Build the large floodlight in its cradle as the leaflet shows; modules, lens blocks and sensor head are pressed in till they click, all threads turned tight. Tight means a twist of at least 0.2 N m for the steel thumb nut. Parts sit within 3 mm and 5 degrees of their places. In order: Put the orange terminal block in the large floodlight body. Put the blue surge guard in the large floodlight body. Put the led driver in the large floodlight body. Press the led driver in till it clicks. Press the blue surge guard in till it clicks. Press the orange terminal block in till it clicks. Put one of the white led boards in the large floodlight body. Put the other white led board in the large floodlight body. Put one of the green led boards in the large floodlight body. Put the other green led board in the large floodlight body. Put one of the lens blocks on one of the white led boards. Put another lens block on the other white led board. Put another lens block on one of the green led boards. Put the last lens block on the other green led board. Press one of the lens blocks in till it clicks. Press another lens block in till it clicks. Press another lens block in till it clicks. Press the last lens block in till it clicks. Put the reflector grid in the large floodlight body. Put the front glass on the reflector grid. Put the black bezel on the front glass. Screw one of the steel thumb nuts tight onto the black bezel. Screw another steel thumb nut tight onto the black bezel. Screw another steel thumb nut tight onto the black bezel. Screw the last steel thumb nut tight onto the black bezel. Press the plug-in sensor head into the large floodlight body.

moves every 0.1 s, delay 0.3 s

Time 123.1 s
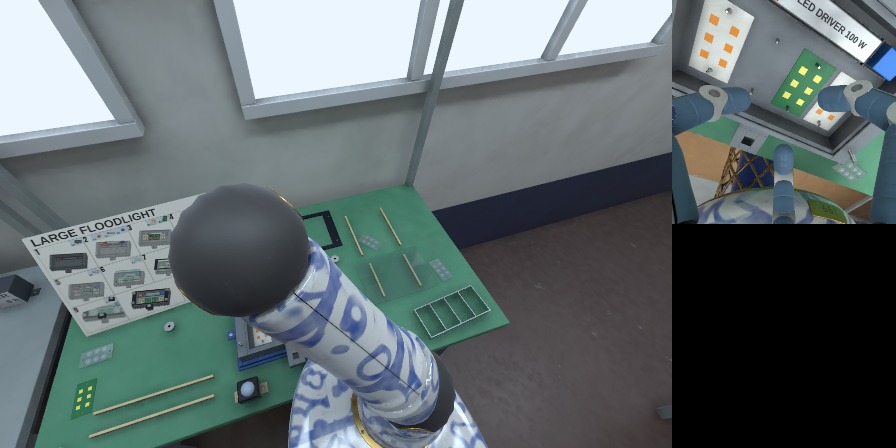C550 R469675322502600500595498530059t500463639i532518639m467518639e484544281

B487539500
B487540500
B488540501
B488538501
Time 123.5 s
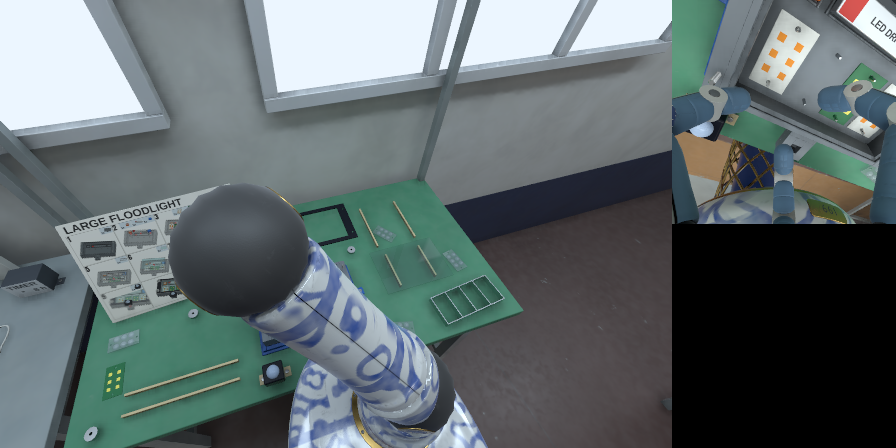C550 R469675322502600500595498530059t500463639i532518639m467518639e485543282

B489535500
B490533500
B491529500
B492524500
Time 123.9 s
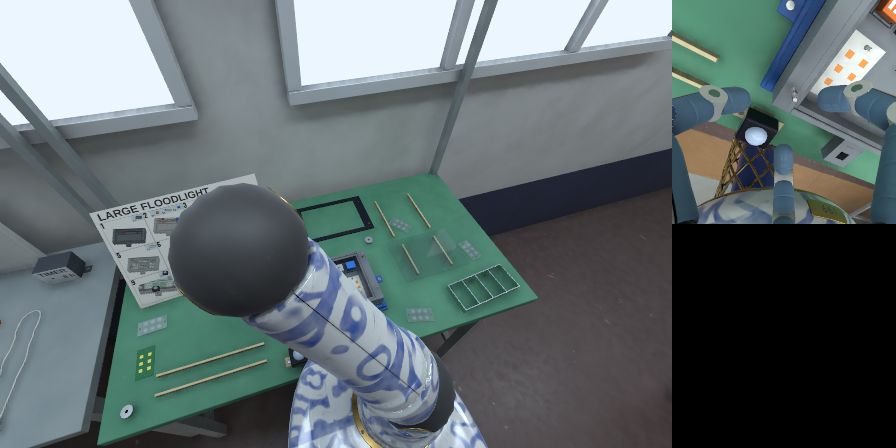C550 R469675322502600500595498530059t500463639i532518639m467518639e485543282

B494520500
B496514500
B497508500
hold
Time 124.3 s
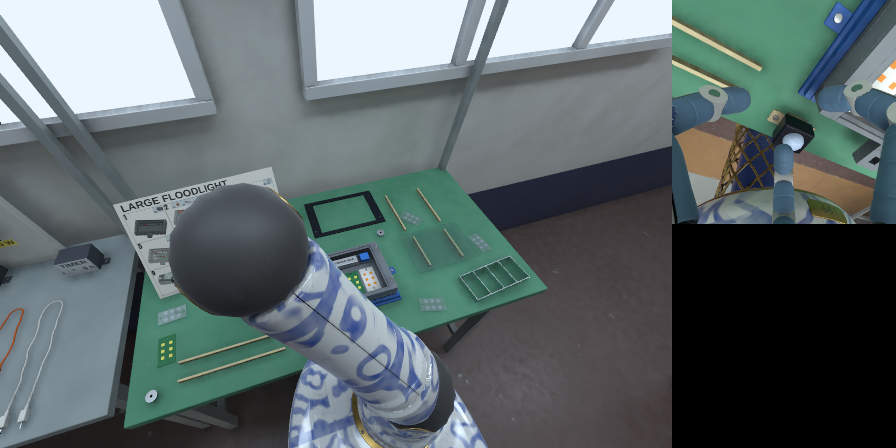C550 R469675322502600500595498530059t500463639i532518639m467518639e484543281

hold
hold
hold
hold
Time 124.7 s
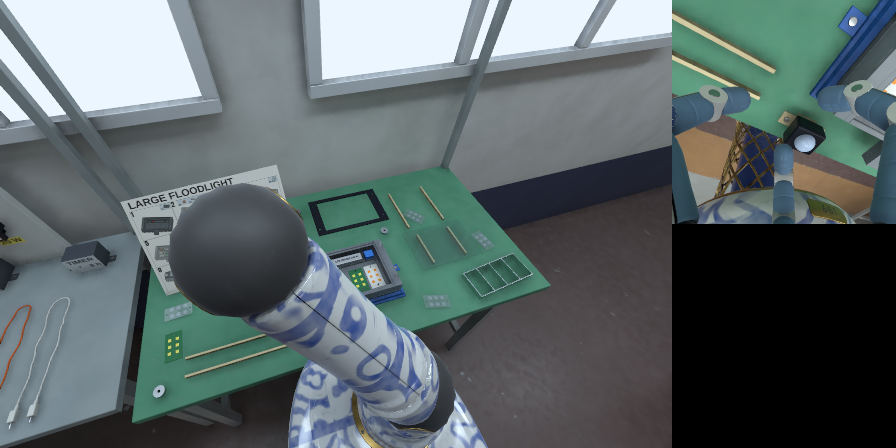C550 R469675322502600500595498530059t500463639i532518639m467518639e483544281

R491501499500497500500t500498502i501501502m499501502
R481503497500492500500
R472505495500482500500i501501502
R465506494500472500500
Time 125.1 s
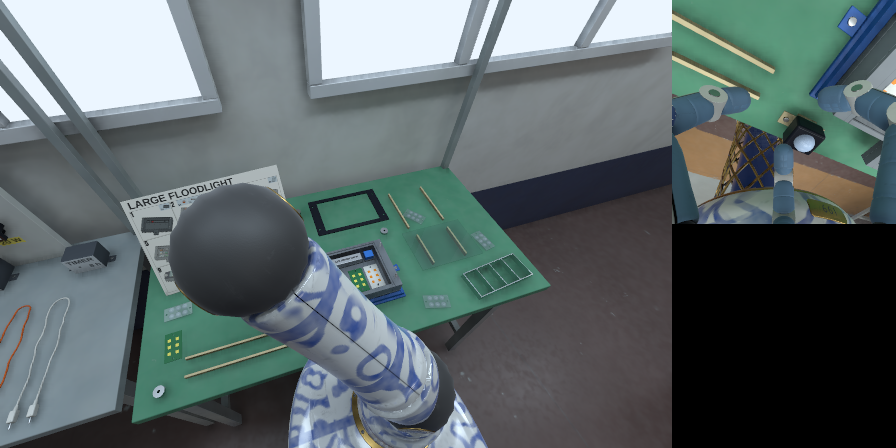C550 R468675322502600500595498530059t500463639i532518639m467518639e483544280

R462506494499464500500
R461506494499459501500
R464506495499457501500
R466506495500456501500
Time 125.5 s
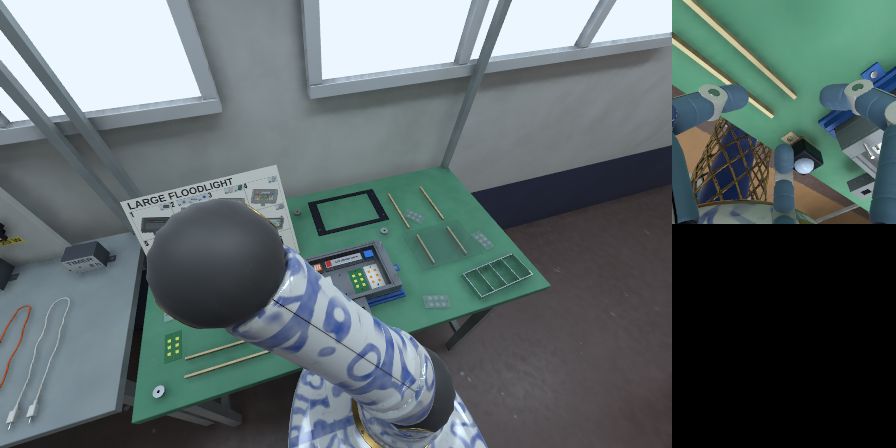C550 R455677319503600500580498560062t500461641i534520641m466519641e478547280

R467505495500456501500
R468505495500457501500
R469505495499457500500
R470505495499457500500
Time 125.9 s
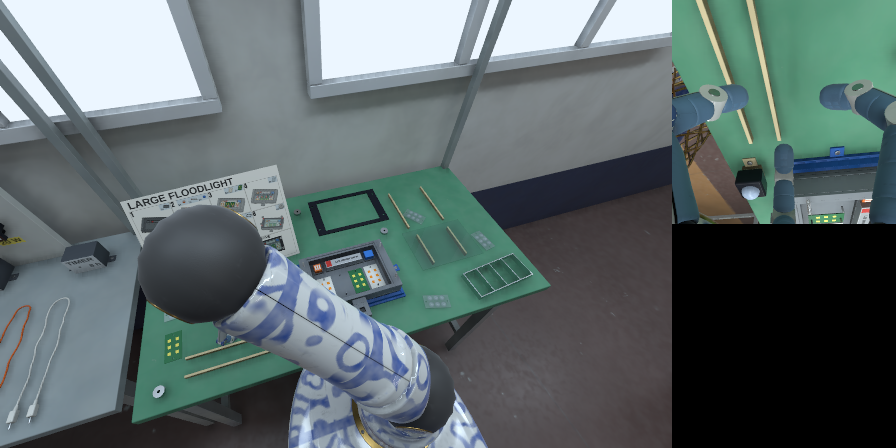C550 R440680317502600500527499596062t500461641i534520641m466519641e473551282

R471505496500457501500
R470505496500456501500
R470505495500456500500
R469505495500457500500e489515508
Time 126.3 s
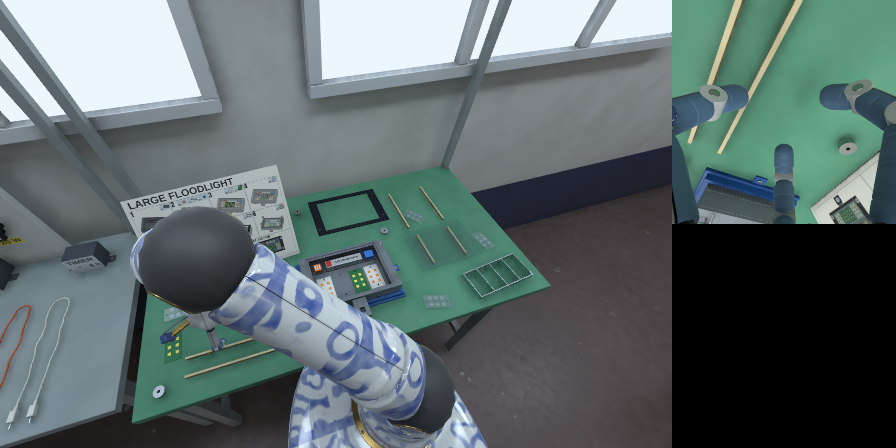C550 R426682315502600500462501593062t500461641i534520641m466519641e469556286

R468505495500457501500e488517508
R466506495500457501500
R465506494500459501500
R466506494500462500500
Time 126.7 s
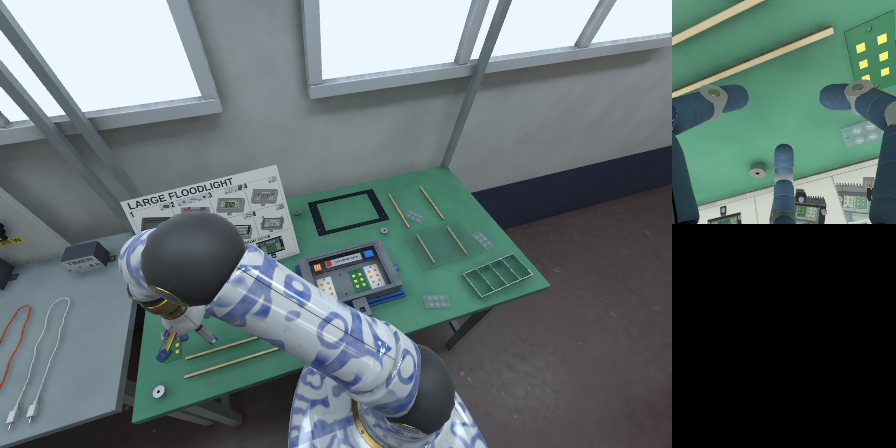C550 R412685313501600500413501550062t500461641i534520641m466519641e464562290

R468506495500467500500
R470505495500473501500
R475504496500481501500
R481503497500489501500
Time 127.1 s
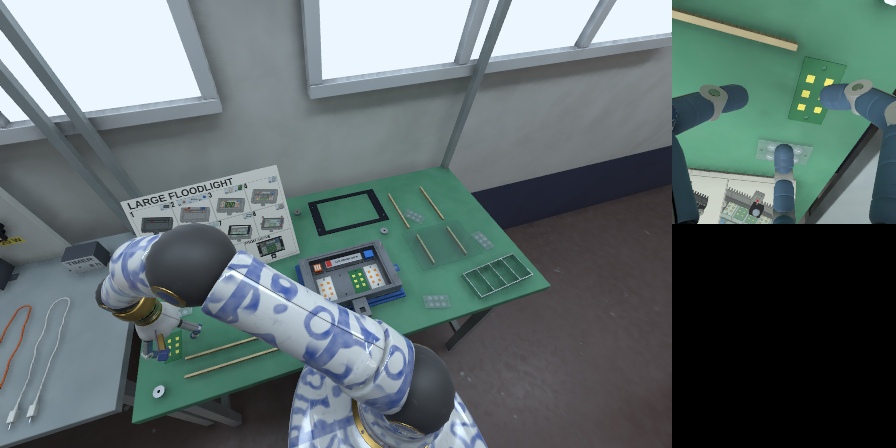C550 R397687310501600500400501491062t500461641i534520641m466519641e458572294

R490502498500495501500
hold
hold
R500499500500500500500
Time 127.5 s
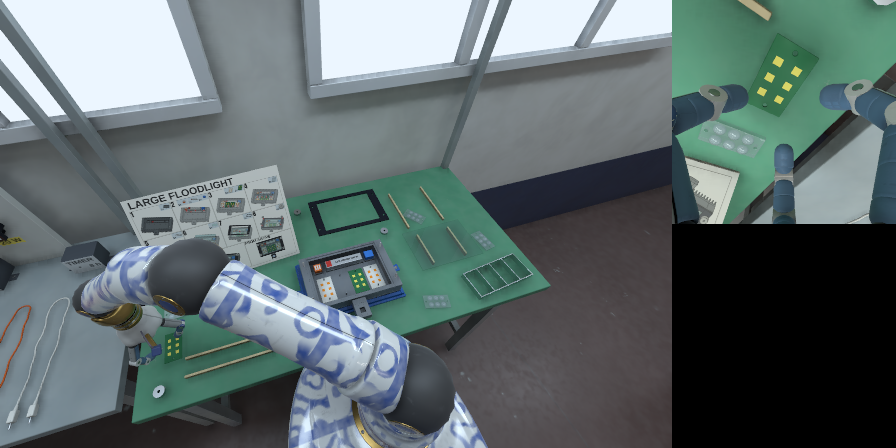C550 R387689309500600500406500467062t500461641i534520641m466519641e454581296

hold
hold
R501507500
R502514500
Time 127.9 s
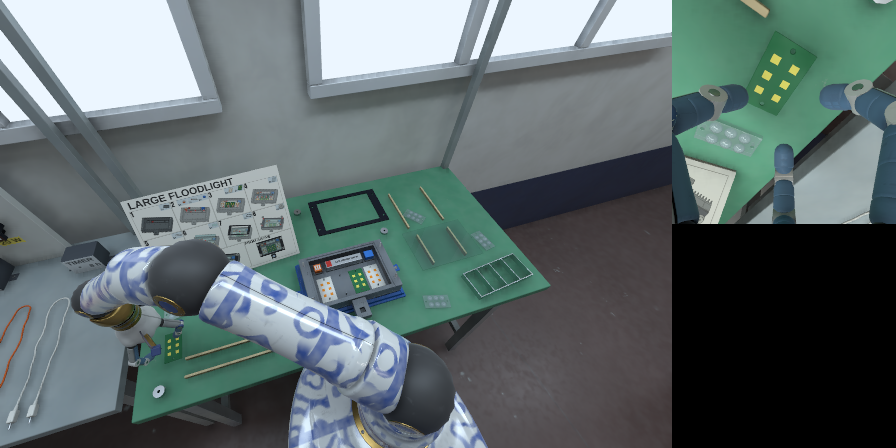C550 R387689309500600500406500466062t500461641i534520641m466519641e454581296

R502519500501500499500
R502520500501501499500
R501517500
R501511500
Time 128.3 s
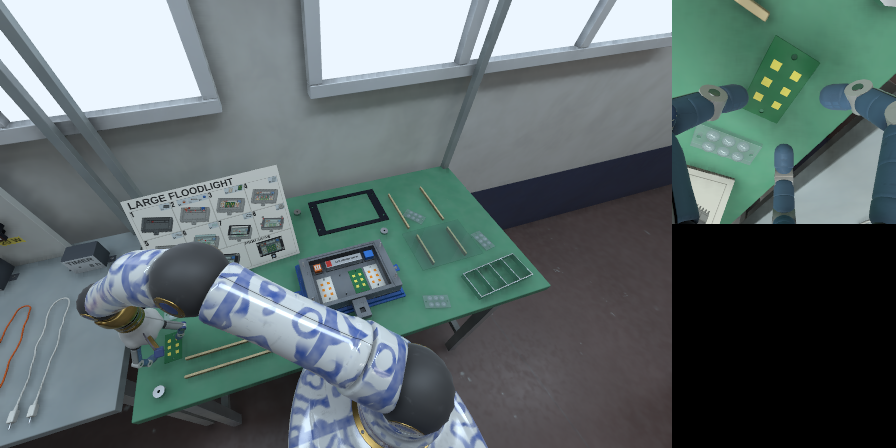C550 R388693309500600500406500466062t500461641i534520641m466519641e453583296

R500505500500500500500
hold
hold
R500503500t500502498i498499497m502499497
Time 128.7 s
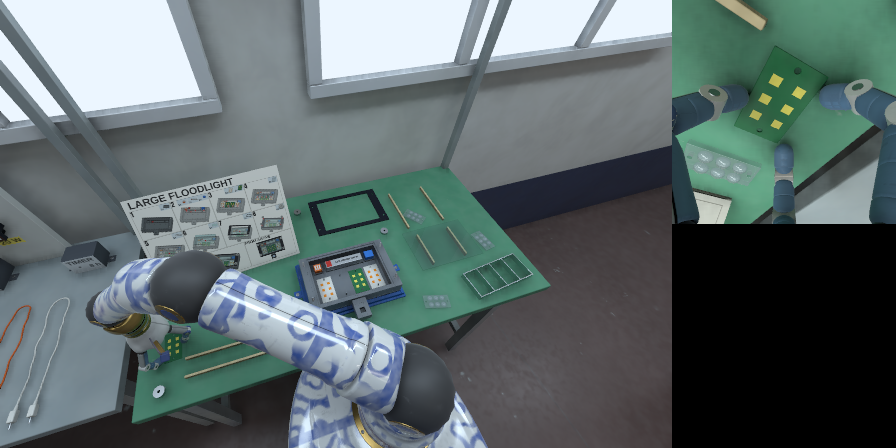C550 R388699309501600500406501467062t500461641i533519641m466519641e451588296

R500505500t500503498i498499500m502499500
Rt500506497i494497499m506497499
Rt500506498i494497499m506497499
hold
hold
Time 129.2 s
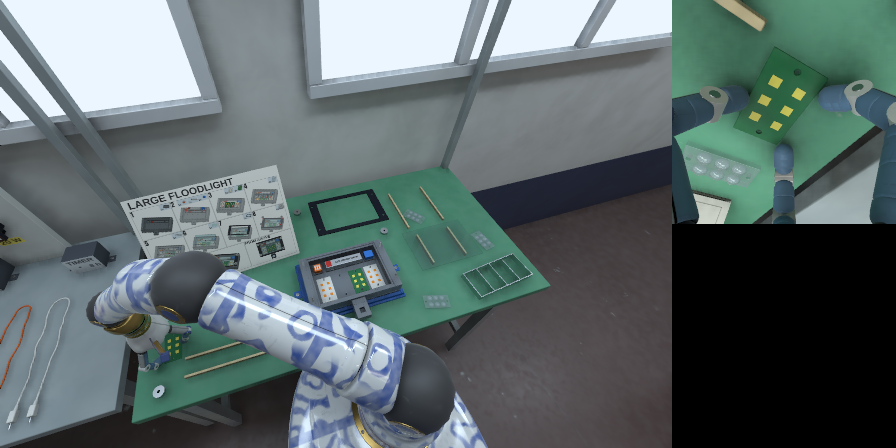C550 R388700309501600500406501467060t500462639i533519639m468519639e451588296

Rt500502499
hold
Ri498498499m501498499
R500500500t500503498
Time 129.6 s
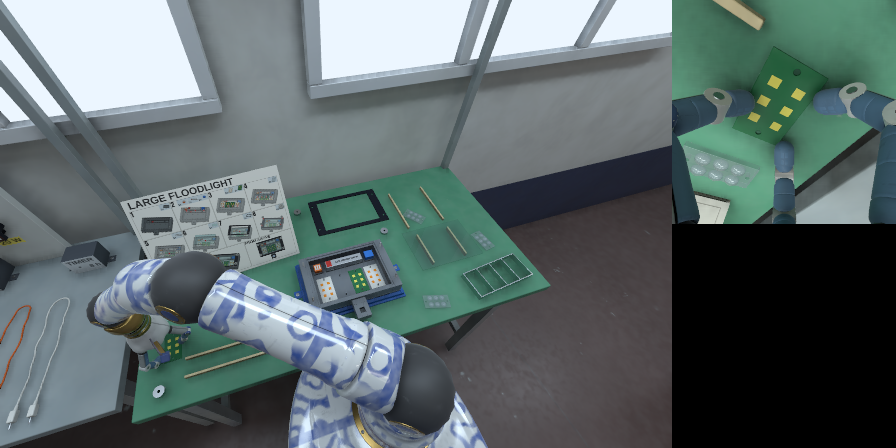C550 R388700309501600500406501467051t500466638i529517638m471517639e451588296

hold
hold
Rt500505498i499497499m501497499
hold
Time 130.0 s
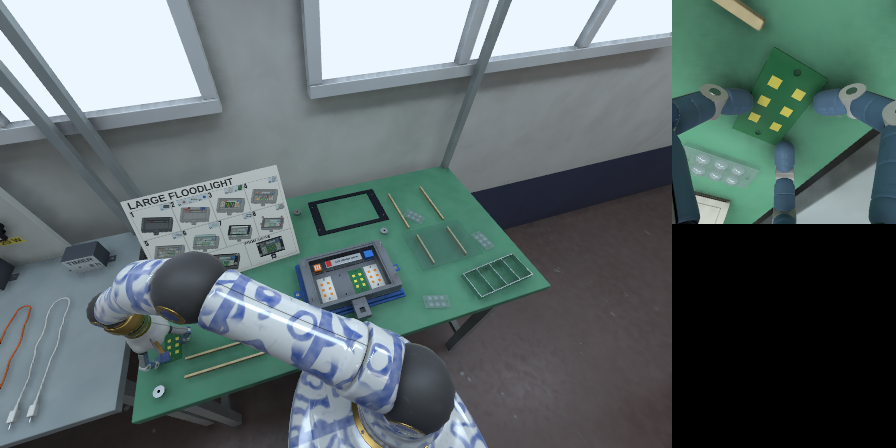C550 R388700309501600500406501467051t500465638i528517638m472517638e451588296

hold
R500502500i499496499
R500503500
R500503500t500504498m500497499
Ri497498499m502498499
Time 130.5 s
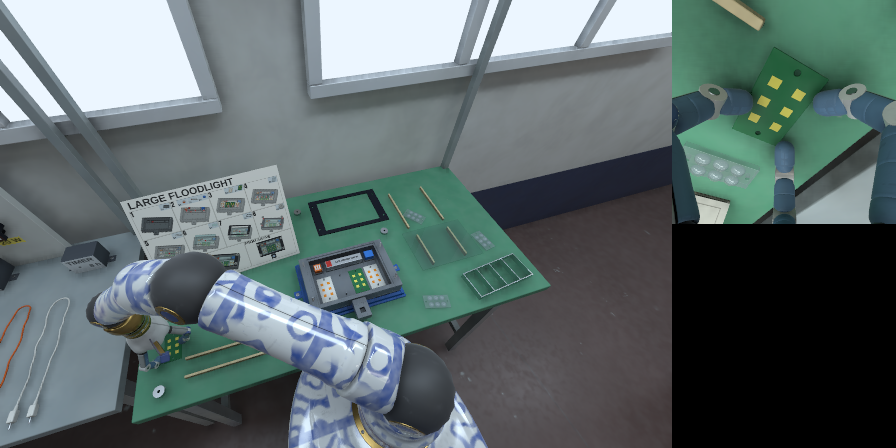C550 R388700309501600500406501467051t500465637i528517637m472517638e451588296

hold
hold
R501495500
R502487501
R507475503i500498500
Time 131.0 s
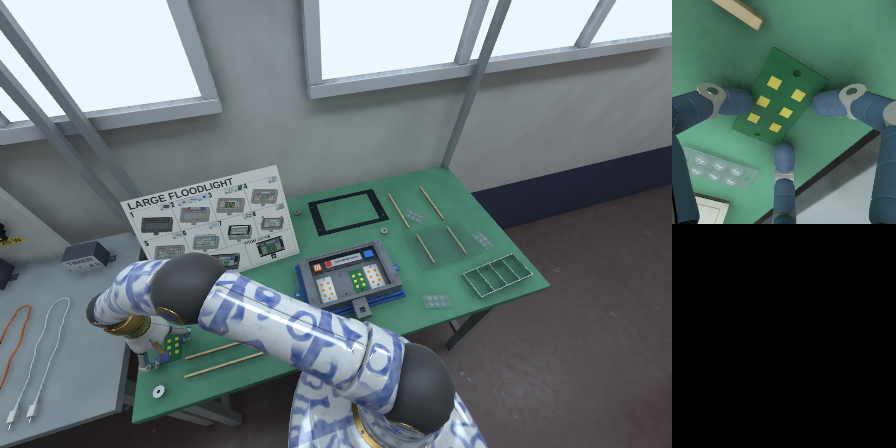C550 R387700309501600500406501467051t500465637i528517637m472517637e451589296

R515468505
R529468511499500501500
R544473517499501501500m500498500
R554480520
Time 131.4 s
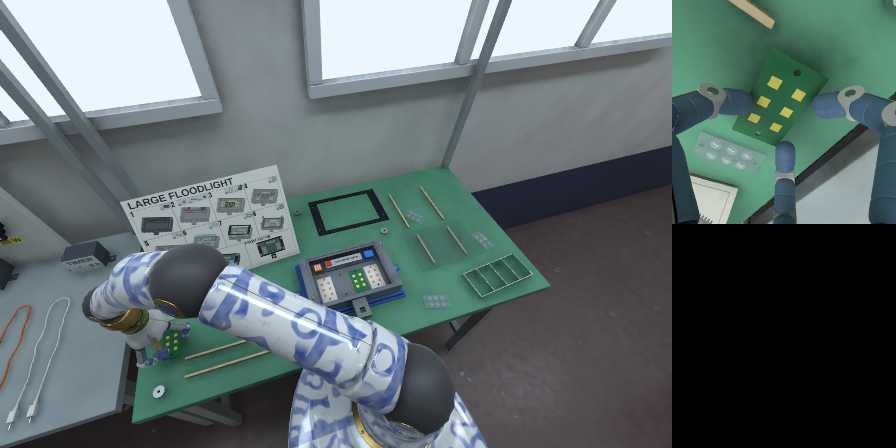C550 R390693309501600501406501467050t500465637i526517637m473517637e453584296

R558487520
R559490521
R559491522499501500500
R560492522
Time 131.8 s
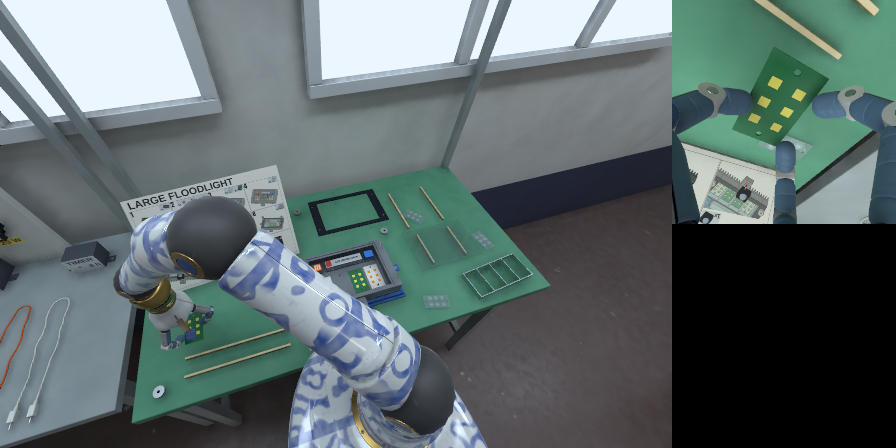C550 R409683317499600500405499467050t500465637i526517637m473517637e465566300

R560492521499501500500
R559492521
R559492521
R559492522499501500500
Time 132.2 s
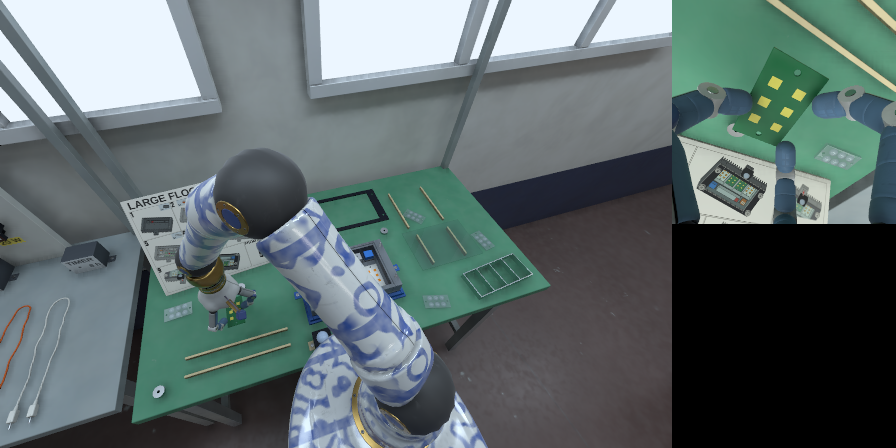C550 R435679326498600499405498468050t500465637i526517637m473517637e480553305

R559491522
R560491521
R559492521500500500500
R559494521i501498500m500497499
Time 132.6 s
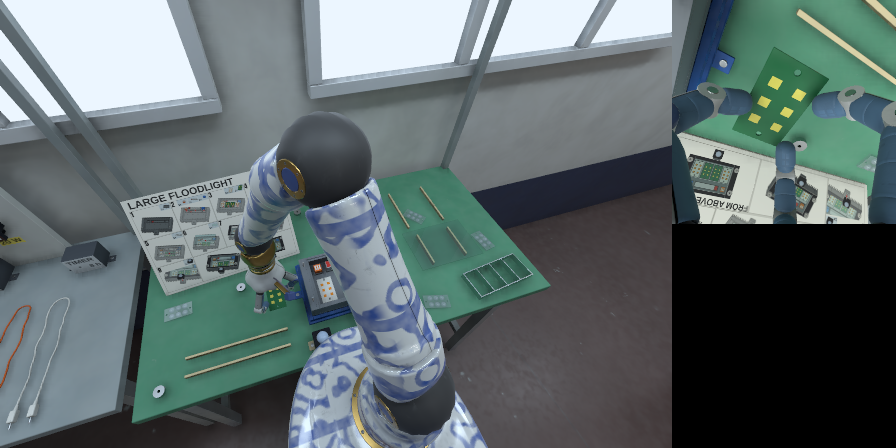C550 R460675335496600498405496469050t500465637i526517637m473517637e497546309

R558497521499501500500
R553507519
R546518517
R531527511
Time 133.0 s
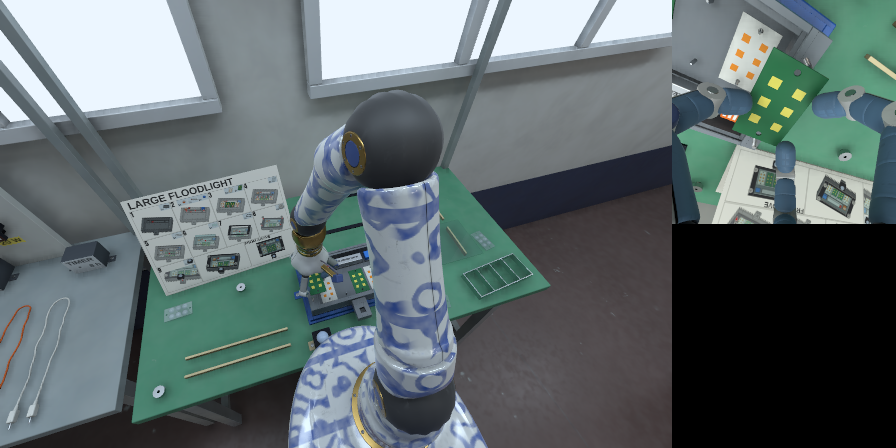C550 R486672344495600498405495469050t500465637i527517637m473517637e513541310

R516530506
R506527502
R501519501
R500510500
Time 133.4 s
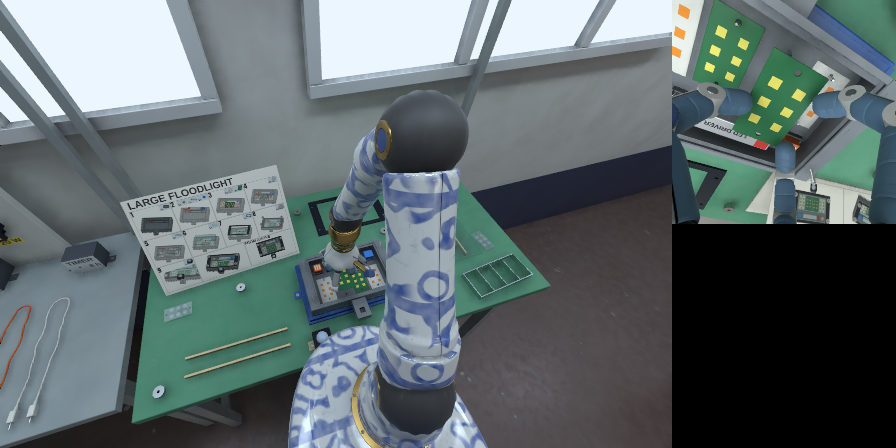C550 R502681350495600497405494470051t500465637i527517637m472517637e522545318

hold
hold
hold
R499501500
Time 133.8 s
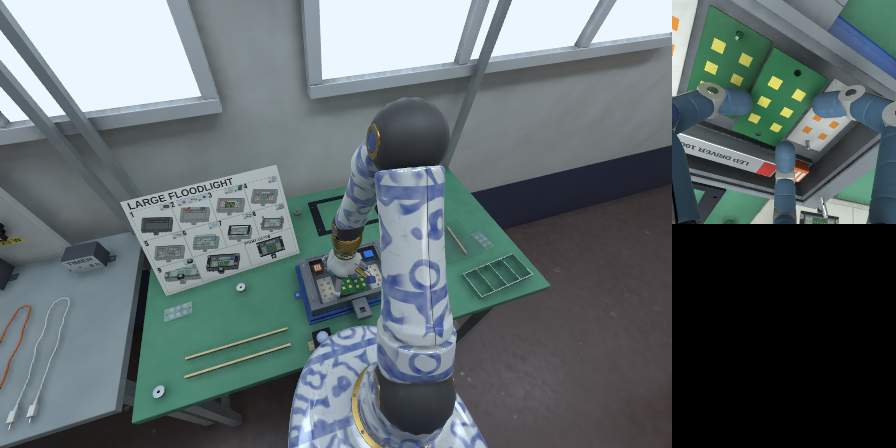C550 R503688351495600497405494470051t500465637i527517637m472517637e521550325

R498503500500500502500
R498504500499500503500
R498504499499500503500
R498504499499500502500i499498499m501498499
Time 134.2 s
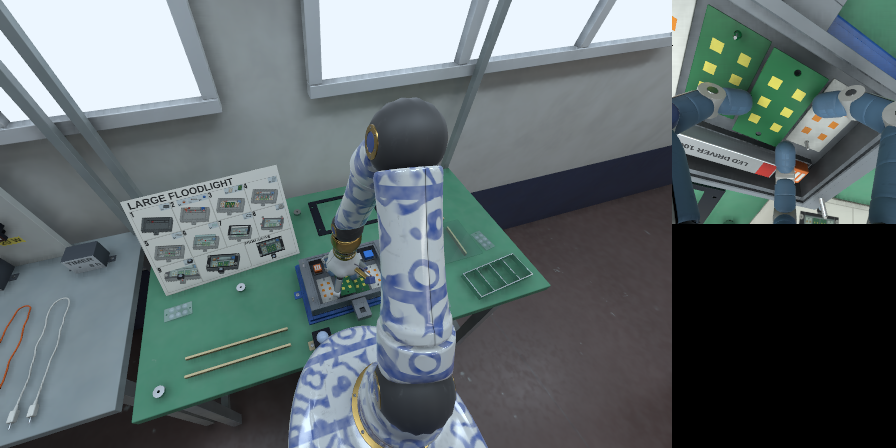C550 R503688351495600497405494470051t500465637i527517637m472517637e521550325

R500500500500500499500
hold
hold
hold
